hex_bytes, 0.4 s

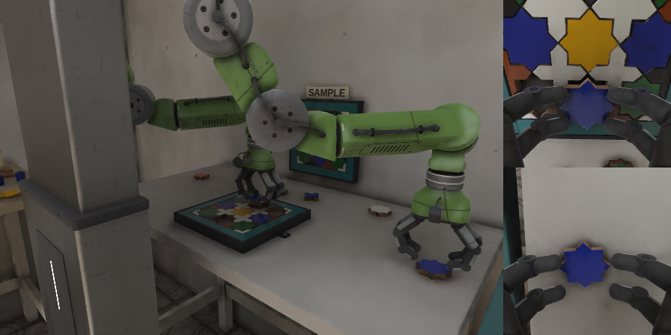R 344 338 572, 0 100 0, -83 0 56, 47, tips 18 -32 130, 18 31 130, -18 31 130, -18 -31 130. L 16 321 874, 0 100 0, -72 0 69, 37, tips 18 27 131, 18 -27 130, -18 -26 130, -18 26 130. Base. Camera 362, 0 25 97, 100 1 0

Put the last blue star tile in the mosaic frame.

8027F58227FD8037E4A0D8008008008008008008008008008008008007F3805815800800800D1680080D8018007F380D8007F380D80080C80D800800800
